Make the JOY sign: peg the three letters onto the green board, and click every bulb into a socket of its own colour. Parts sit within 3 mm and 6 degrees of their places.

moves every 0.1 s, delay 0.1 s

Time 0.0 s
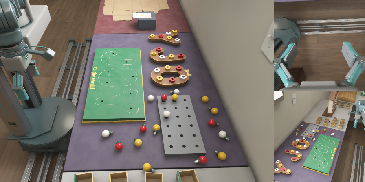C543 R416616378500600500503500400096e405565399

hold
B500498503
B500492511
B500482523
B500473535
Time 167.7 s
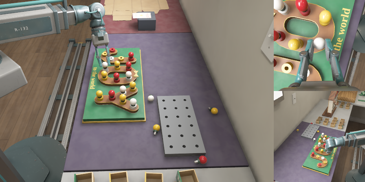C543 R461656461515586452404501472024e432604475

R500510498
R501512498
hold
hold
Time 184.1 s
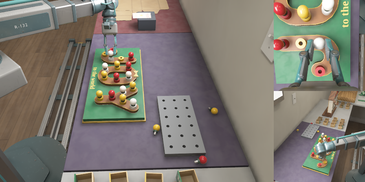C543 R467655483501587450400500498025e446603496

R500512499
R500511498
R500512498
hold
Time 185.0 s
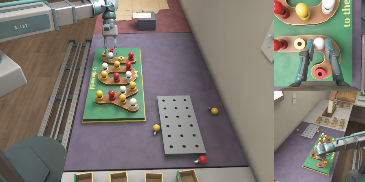C543 R467656483502586449400500498025e446605497

R500498500
hold
hold
hold
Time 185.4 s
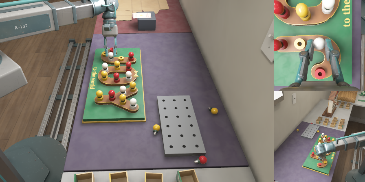C543 R467656483501586450400500498025e446604496

hold
R500501500
R500502500500500500514
hold
hold
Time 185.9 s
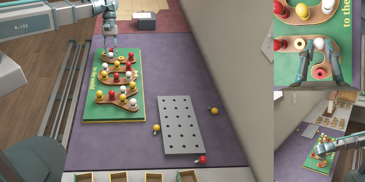C543 R466656483501586450400500498030e446605496

hold
hold
hold
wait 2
R500491500
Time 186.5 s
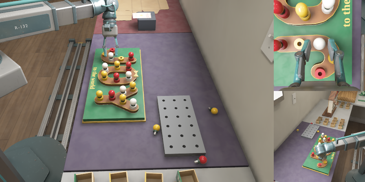C543 R467656483501586450400500498039e446605496

R501482499
R508474494501498501500
R518471486502497501500
R533475475504495502500
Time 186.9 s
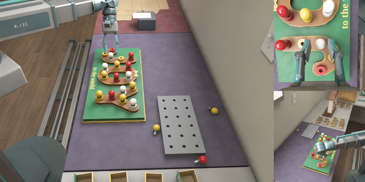C543 R469649482501587451400499496039e448598494

R545481466505494502500
R552488461505492503500
R555493459505492502500
R556497458505492502500
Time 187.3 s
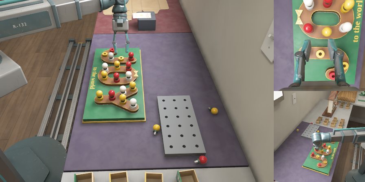C543 R488644468502590457401496487039e462593482

R556500458505492502500
R556501458504492502500
R555503458504491501500
R555504458505491501500
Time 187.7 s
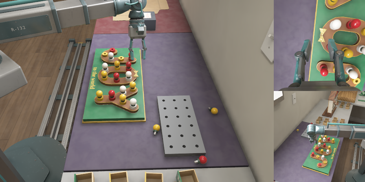C543 R507644453504593463403495477039e479592468

R555505458505491501500
R555506459505492501500
R555507459505492501500
R555507459505492501500
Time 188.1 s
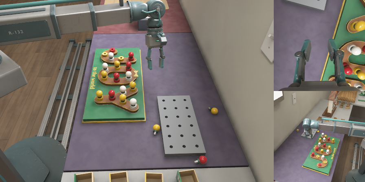C543 R526646439506595469406495467039e496592453

R555508458504492501500
R555509458504491501500
R555510458504491501500
R555511459505491500500
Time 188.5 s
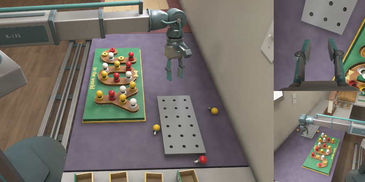C543 R543649427507596474409495459039e514594438

R555511459505492500500
R555512459505492500500
R554512459504492500500
R551514462504492500500
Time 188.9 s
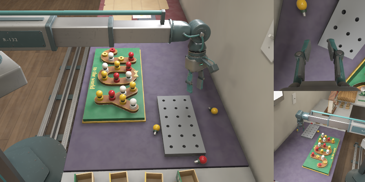C543 R562653413508598481414497450039e532597423

R545514465504492500500
R536514473503494500500
R526513480502496499500
R514509489
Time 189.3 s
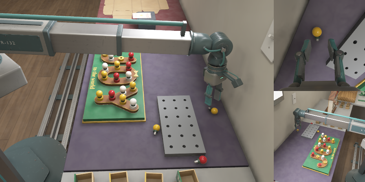C543 R575658403509598485418499443039e545601412

hold
hold
R500500500500500500500
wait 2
R501507500
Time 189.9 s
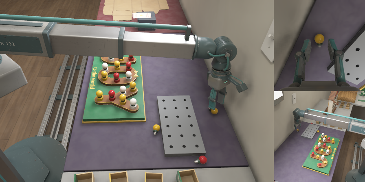C543 R577659401510598486418500443039e546602410

R502514500
R502520499
R501521499
R500519499
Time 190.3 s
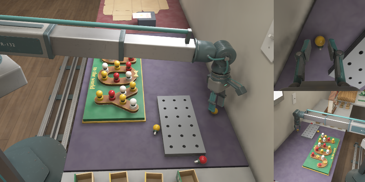C543 R577665401510598486418500443039e547607410

R500516499
R501511499
R501507499
hold
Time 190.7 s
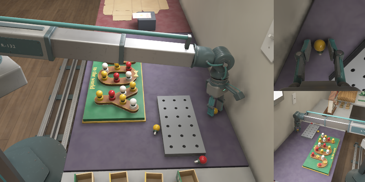C543 R578669401510598486418500443039e547611410

hold
R500500500500500500461
hold
hold
hold
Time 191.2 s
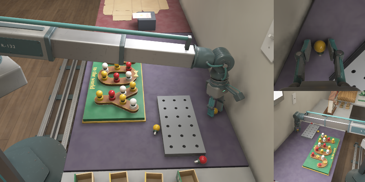C543 R578669401510598486418500443033e547611410

hold
hold
hold
hold
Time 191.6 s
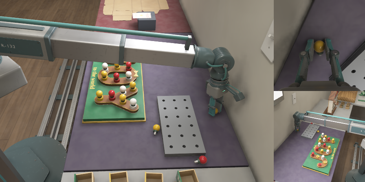C543 R578669401510598486418500443024e547611410

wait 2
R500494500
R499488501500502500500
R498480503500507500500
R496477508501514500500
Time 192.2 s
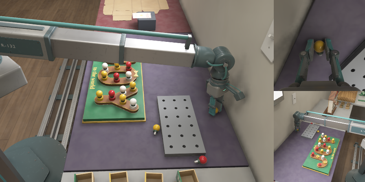C543 R577666401510598486417500445024e547608410

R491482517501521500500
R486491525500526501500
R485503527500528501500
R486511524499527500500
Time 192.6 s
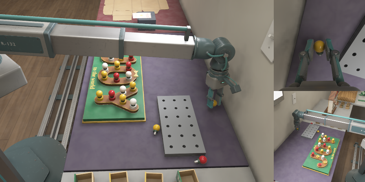C543 R574661407506599484406500466026e546604417

R490517518500521500500
R494519511500515500500
R497516505500508500500
R499511502
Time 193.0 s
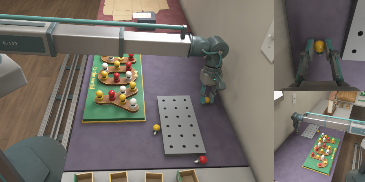C543 R571667413502599483401500489024e545609422

R500506501
R500503500
R500502500
hold
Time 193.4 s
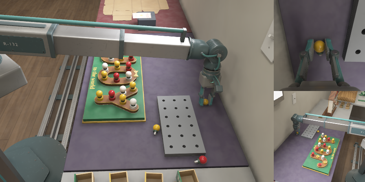C543 R571669413502598483400500491024e545611422

hold
R500500500500500500515
hold
hold
hold
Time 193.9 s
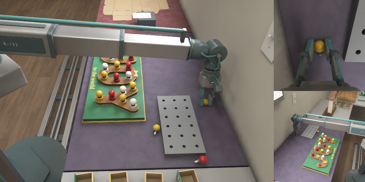C543 R571669413502598483400500491030e545611422

hold
hold
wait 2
R500492500
R500484500501500500500
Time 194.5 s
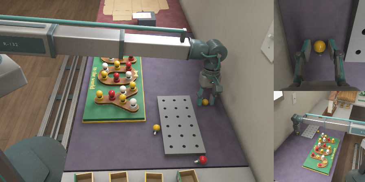C543 R571669413502598483400500491039e545610422

R500480499507500501500
R500481499514500501500
R500484498523500502500
R500486497529500503500
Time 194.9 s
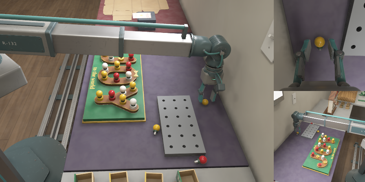C543 R571662413500600496400500491039e545604415

R501486497533500503500
R501486496534500503500
R501486495534500503500
R500487494534500503500
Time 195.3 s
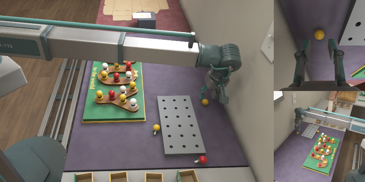C543 R571658412496594534400500491039e548603395

R500494494532500502500
R500501494529500502500
R500508496523500502500
R500509497517500501500
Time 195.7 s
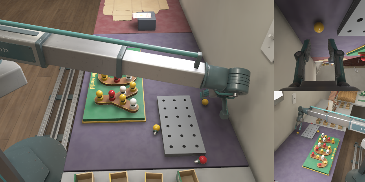C543 R571657409494576564400500491039e550611378

R500507499
R500504499504501500500
hold
R500500500
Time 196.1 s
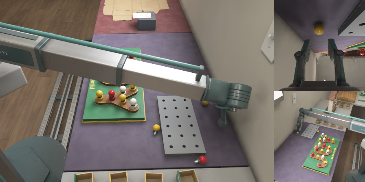C543 R571659409494571571400500491039e550616374

hold
hold
R500507503500498500500
R501513506500497500500
R501519508
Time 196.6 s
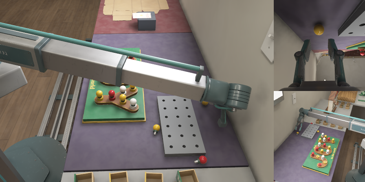C543 R571660410493571570401500490039e550617375

R500520507
R499518506
R499515504
R500511503
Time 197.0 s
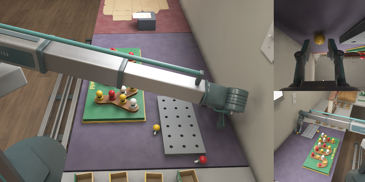C543 R571667412492571570401500489039e551623377

R500507502
hold
hold
R500500500500499500461
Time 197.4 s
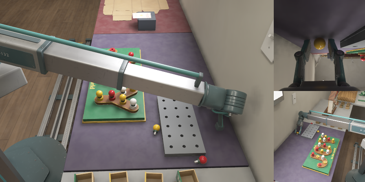C543 R571668413492571570401500489039e551624378

hold
R500500500
hold
hold
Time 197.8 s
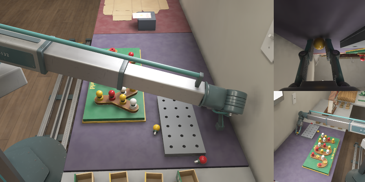C543 R571668413492571570401500488025e551624378

hold
hold
hold
R500492500
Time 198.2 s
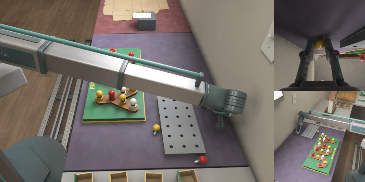C543 R571668413492571570401500488024e551624378

R498483501499500500500
R491475507496501500500
R481474515491501500500
R468476526486501500500
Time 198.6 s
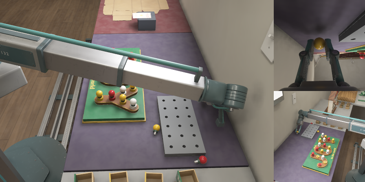C543 R568662415492573567401500489024e548617381

R458479533483500500500
R453481536481501500500
R451484538480501499500
R451486538479501499500
